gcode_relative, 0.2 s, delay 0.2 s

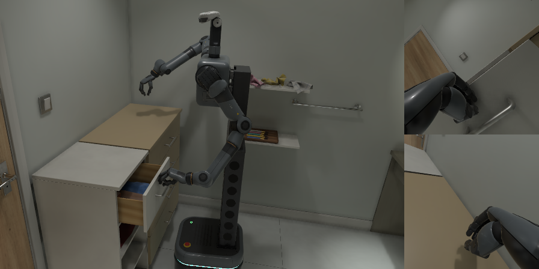R 522 -350 1133, 0 1 -100, 94 33 1, 8, tips 17 35 123, 25 59 124, 6 59 124, -14 59 120. L 249 399 886, 71 -6 -70, -70 5 -71, 5, tips 17 -36 123, 24 -58 124, 6 -57 124, -13 -40 67. Base. Camera -30 1776 1735, 6 -92 -38, -99 -9 5

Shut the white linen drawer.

T1 G91 G1 X0.0 Y0.0 Z0.0 A0.0 B0.0 C0.0 S7.9
T2 G91 G1 X13.7 Y-0.9 Z-0.2 A-0.3 B-0.6 C0.2 S9.2
